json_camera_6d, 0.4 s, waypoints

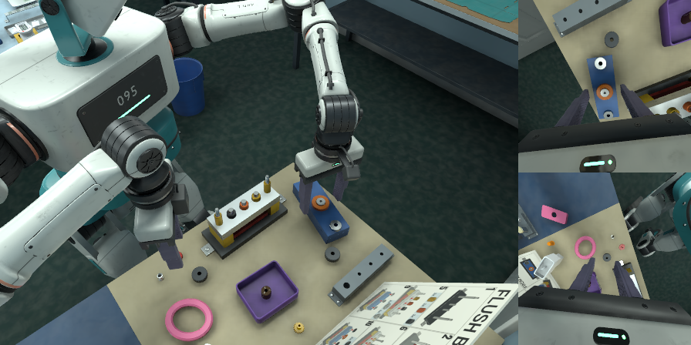R -148 133 662, 2 64 77, -14 -76 63, 47. L 141 64 851, 2 64 77, -91 33 -25, 76. Base. Camera 745, -2 -64 -77
{"right": {"position": [-0.148, 0.133, 0.662], "rotation": [-0.990, 0.121, -0.075, -0.141, -0.760, 0.634], "gripper": 0.047}, "left": {"position": [0.141, 0.064, 0.851], "rotation": [0.410, 0.696, -0.590, -0.912, 0.325, -0.250], "gripper": 0.076}, "base": [0.000, 0.000, 0.000]}

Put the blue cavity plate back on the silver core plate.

{"right": {"position": [-0.148, 0.133, 0.662], "rotation": [-0.990, 0.121, -0.075, -0.141, -0.760, 0.634], "gripper": 0.047}, "left": {"position": [0.140, 0.082, 0.872], "rotation": [0.409, 0.696, -0.590, -0.912, 0.324, -0.250], "gripper": 0.076}, "base": [0.000, 0.000, 0.000]}
